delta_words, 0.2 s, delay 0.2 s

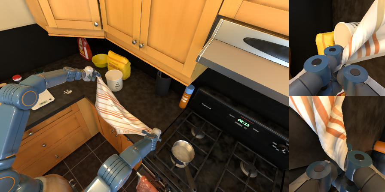R 161 913 470, 32 71 63, 33 -71 63, 0, tips 0 4 110, 23 -1 115, -20 -4 113. L -303 682 815, 53 50 69, -30 86 -40, 0, tips 0 -3 111, 24 2 114, -24 4 113. Camera 1870, 6 74 67, 100 -8 0

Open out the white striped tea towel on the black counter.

R right 0t500508492i492491494m505493495 L right 31 down 55 away 8 tipnear 1 ccw 2 tipleft 1t500489490i492509494m509507495
